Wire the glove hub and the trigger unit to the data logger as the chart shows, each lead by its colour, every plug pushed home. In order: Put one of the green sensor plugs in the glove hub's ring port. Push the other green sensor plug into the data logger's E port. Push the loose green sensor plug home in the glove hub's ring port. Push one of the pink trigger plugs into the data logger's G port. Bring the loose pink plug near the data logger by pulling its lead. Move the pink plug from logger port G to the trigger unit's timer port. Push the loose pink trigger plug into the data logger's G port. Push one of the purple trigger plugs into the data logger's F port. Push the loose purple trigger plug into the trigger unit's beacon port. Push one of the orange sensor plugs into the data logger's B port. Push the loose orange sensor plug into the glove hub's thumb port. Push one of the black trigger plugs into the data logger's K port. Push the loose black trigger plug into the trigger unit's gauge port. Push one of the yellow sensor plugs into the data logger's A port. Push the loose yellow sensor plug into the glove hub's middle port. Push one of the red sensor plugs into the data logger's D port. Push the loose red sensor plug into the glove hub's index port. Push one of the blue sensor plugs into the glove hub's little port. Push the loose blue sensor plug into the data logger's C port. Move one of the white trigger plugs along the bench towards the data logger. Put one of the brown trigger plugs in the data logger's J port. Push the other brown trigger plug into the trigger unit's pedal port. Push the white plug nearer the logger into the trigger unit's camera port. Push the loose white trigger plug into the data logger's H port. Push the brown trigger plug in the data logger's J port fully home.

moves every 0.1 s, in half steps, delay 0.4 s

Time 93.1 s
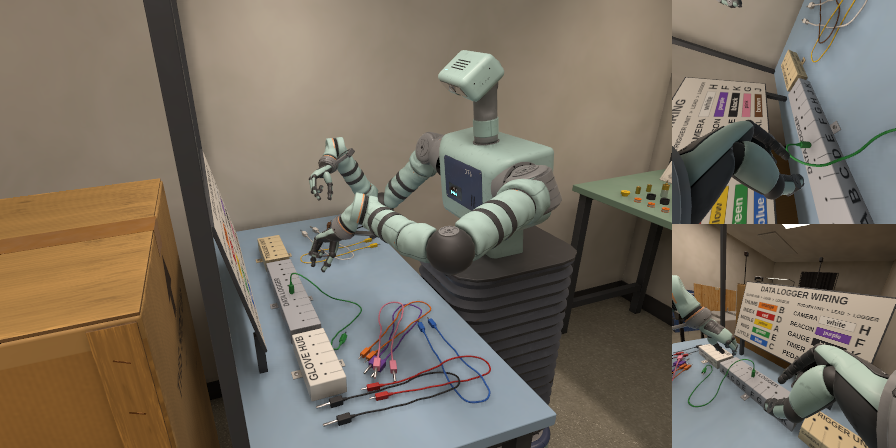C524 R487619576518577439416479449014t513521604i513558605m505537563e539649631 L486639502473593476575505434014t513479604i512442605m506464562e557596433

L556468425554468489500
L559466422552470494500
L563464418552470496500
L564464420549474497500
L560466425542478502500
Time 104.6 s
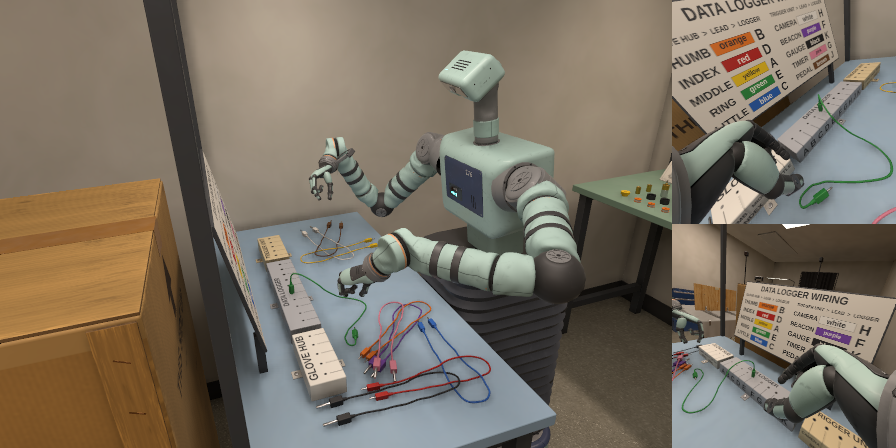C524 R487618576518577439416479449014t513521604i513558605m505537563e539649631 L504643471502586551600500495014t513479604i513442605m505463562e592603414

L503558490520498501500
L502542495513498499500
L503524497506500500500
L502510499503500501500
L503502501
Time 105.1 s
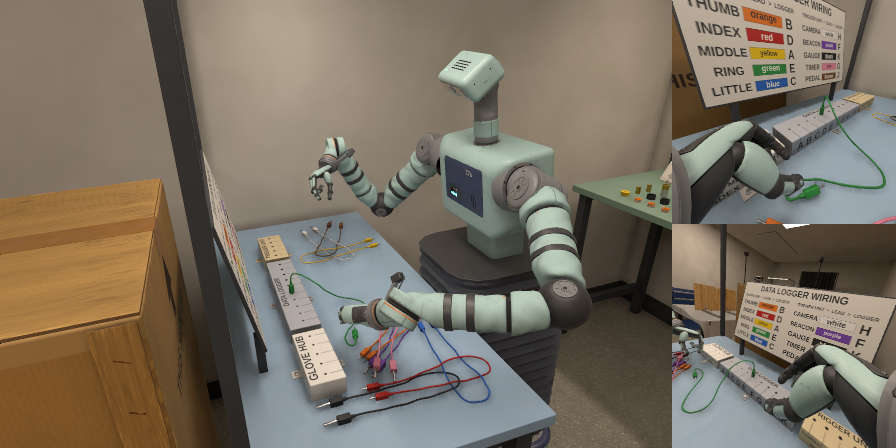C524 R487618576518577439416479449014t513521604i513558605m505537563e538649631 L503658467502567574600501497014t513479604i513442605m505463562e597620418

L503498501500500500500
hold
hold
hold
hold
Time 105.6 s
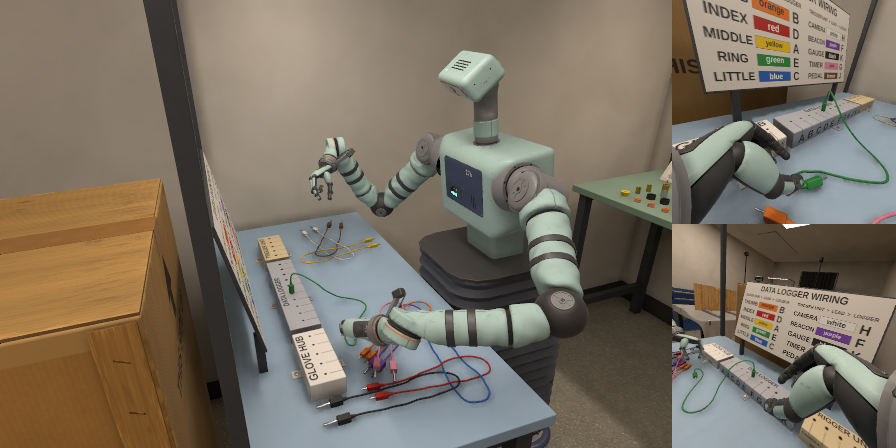C524 R487618576518577439416479449014t513521604i513558605m505537563e538649631 L504662466501564577600500498014t513479604i513442605m505463562e598624419

L502502510
L503510518
L503520529500498500500
L503530540500496500500
L503532538
L503530529
L502526516500498500500
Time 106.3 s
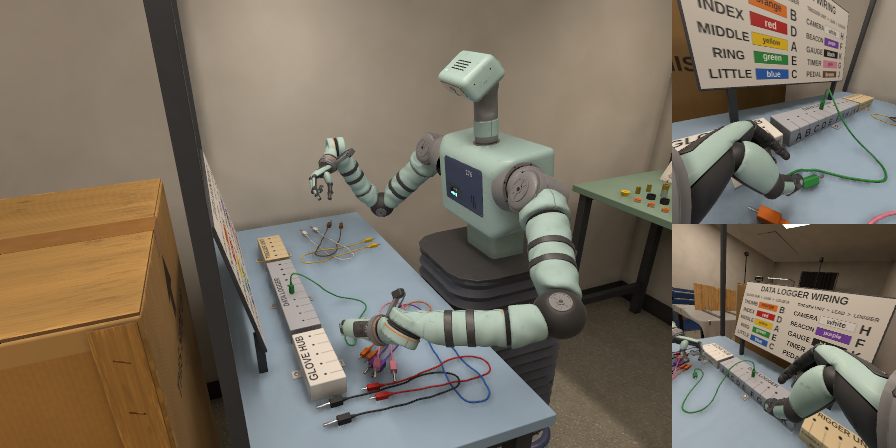C524 R487618576518577439416479449014t513521604i513558605m505537563e538649631 L504665470501564577600500498014t513479604i513442605m505463562e597625420

L503520507
L503512501
L500506500
L501502502
hold
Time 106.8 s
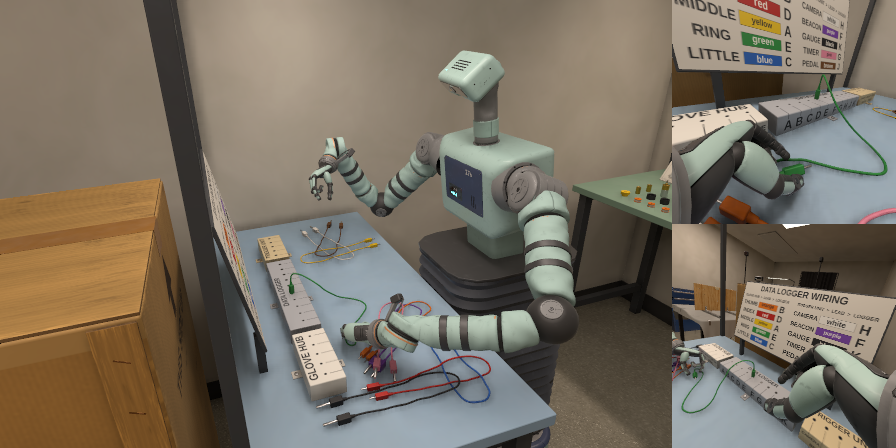C524 R487618576518577439416479449014t513521604i513558605m505537563e538649631 L504674477500564577600500500014t513479604i513442605m505463562e596631423

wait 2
Lt500496500i500506500
hold
Lt500496500i500506500
Lt500496500i501506500
Li501506500
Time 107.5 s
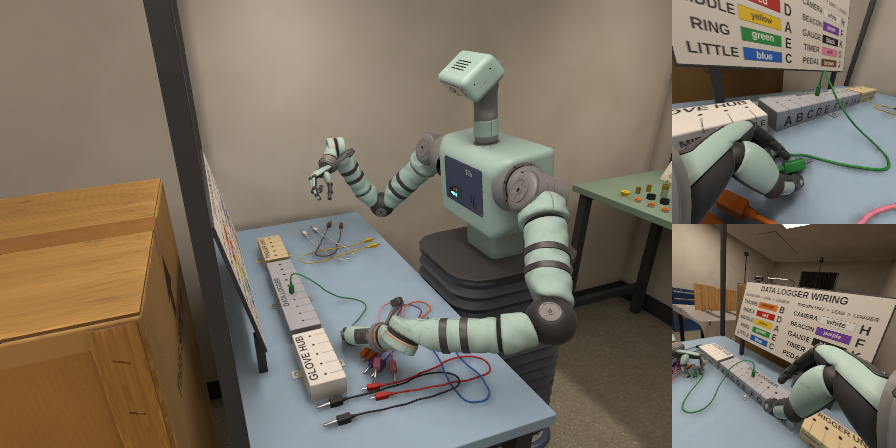C524 R487618576518577439416479449014t513521604i513558605m505537563e538649631 L504675477500564577600500500014t513479604i513442605m505463562e596631424

Lt500496500i501506500
Lt500499500i500503499
Lt501491497i501510496m500500499
Lt502483493i503517492m500500497
Lt503476491i505523489
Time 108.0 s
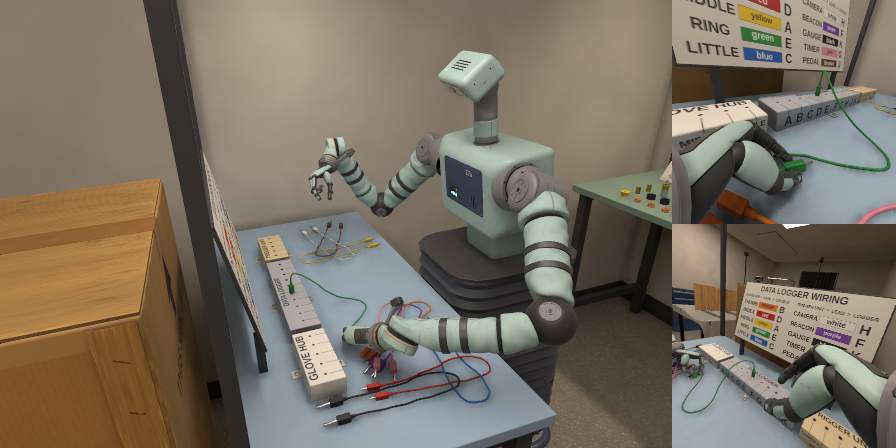C524 R487618576518577439416479449014t513521604i513558605m505537563e538649631 L504675477500564577600500500005t513474604i513450606m505463562e596631424

L502492499m500500497
L502484499i504521490m500500497
L503472501
L503458501t503477491i504522490m500500497e494470485
L503444501496504500500
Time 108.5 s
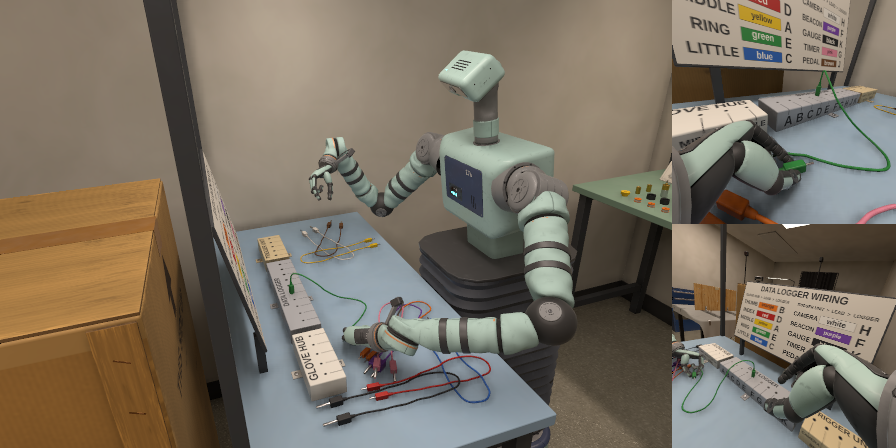C524 R487618576518577439416479449014t513521604i513558605m505537563e538649631 L504675477500564577600500500002t513473604i514454605m505463560e596631424

L506436500485510500500
L507428497473520502500t503476491i504523489m500500498
L511418495460528503500
L512416497451532507500
L512422497448534511500t504475490i504523488m500500498
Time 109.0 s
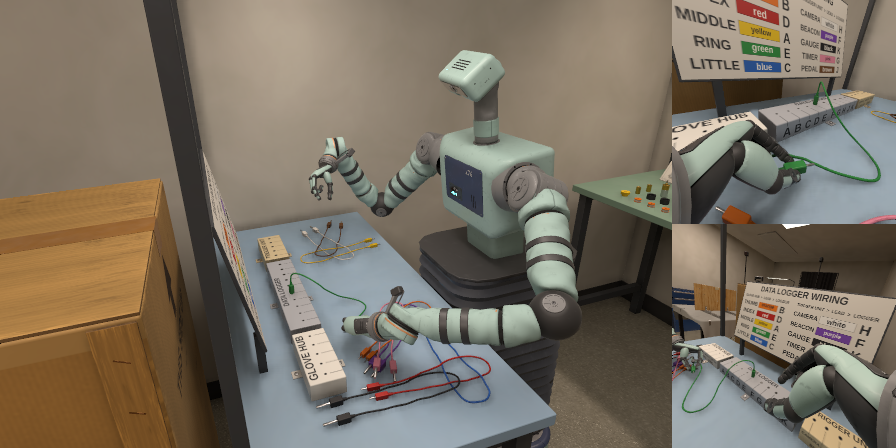C524 R487618576518577439416479449014t513521604i513558605m505537563e539649631 L504665476501567575600500498002t512473604i514454605m505463556e595621419

L506440493450534514500
L496466491450534516500
L487488488454534519500
L479504487455534523500
L478512488455532527500
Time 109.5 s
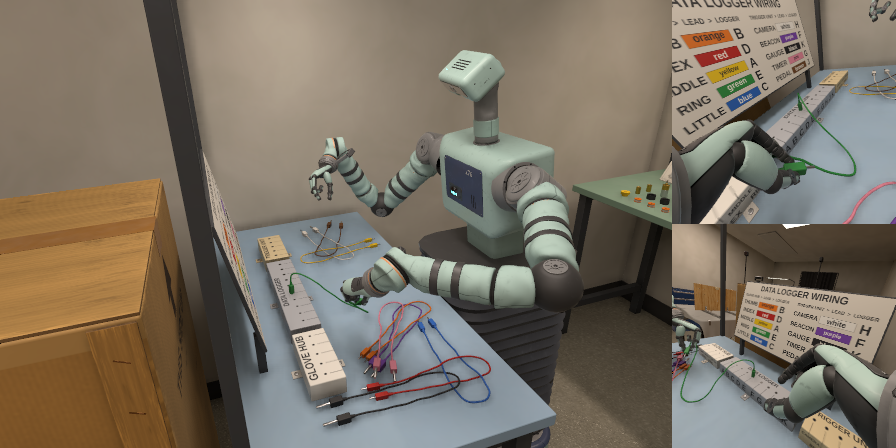C524 R487618576518577439416479449014t513521604i513558605m505537563e539649631 L507645474511592539596501471002t510473604i514455605m505463554e588602415

L479512487456532529500
L481514486459534532500
L481516484462534535500
L478516483465530536500
L475516482469528534500
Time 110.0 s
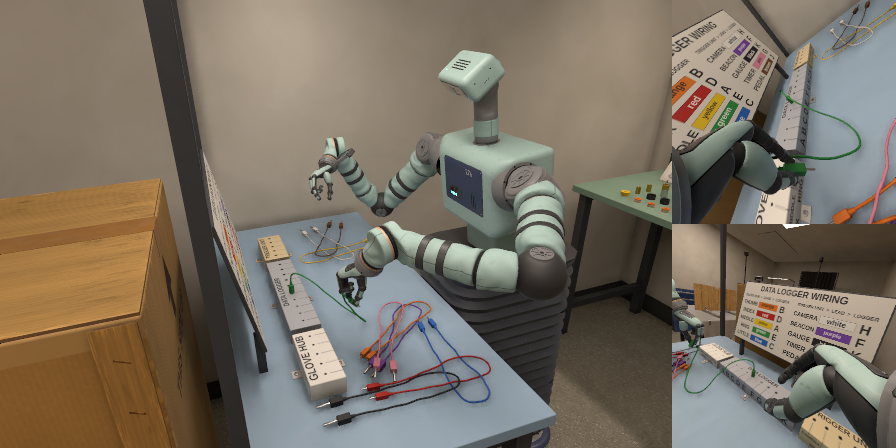C524 R487618576518577439416479449014t513521604i513558605m505537563e539649631 L501645469494600494581501441001t508473604i515455605m505463553e583601417

L465516482475524530500
L450516479482518525500
L447518481488514518500
L453518485494508511500
L466514490497504508500
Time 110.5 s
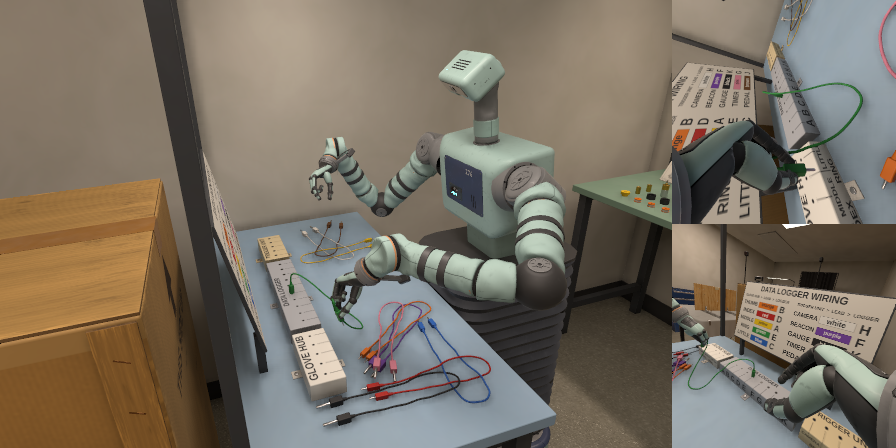C524 R487618576518577439416479449014t513521604i513558605m505537563e539649631 L493650463458585469560500420001t508473604i515456605m505463553e584608418

L482510494
L495504498
L500500500
hold
hold
